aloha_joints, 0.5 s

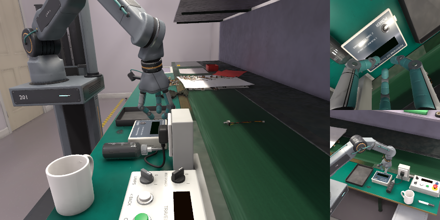R joints -53 58 72 -4 66 -89, 373 508 101, -22 5 -97, -41 90 14, 28, tips 0 -22 147, 19 11 146, -19 11 146. Torso joints 536. Camera 1026 546 321, -95 -2 -31, -1 100 -4
[-0.931, 1.008, 1.255, -0.064, 1.155, -1.550, 0.20, 0.000, -0.022, 0.147, 0.019, 0.011, 0.146, -0.019, 0.011, 0.146, 0.536]

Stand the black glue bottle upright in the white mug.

[-0.736, 1.195, 0.904, -0.230, 1.662, -1.539, 0.20, 0.000, -0.021, 0.146, 0.019, 0.011, 0.146, -0.019, 0.011, 0.147, 0.535]
